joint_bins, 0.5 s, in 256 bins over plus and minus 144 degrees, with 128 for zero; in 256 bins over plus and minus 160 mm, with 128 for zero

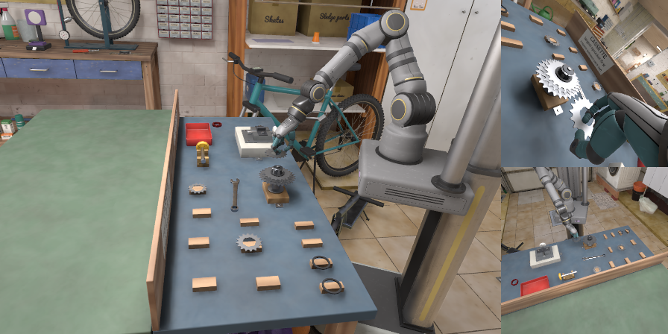R joints 57 33 71 129 -37 12 -8, 429 131 891, -1 -1 -100, 70 72 -1, 7, tips 15 25 91, 16 51 92, 6 38 53. Torso joints 532. Base. Camera 278 1112 1377, 22 -85 -48, -96 -28 6

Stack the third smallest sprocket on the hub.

117 133 129 123 125 133 126 0 128 128 128 128 128 128 128 128 128 128 128 128 128
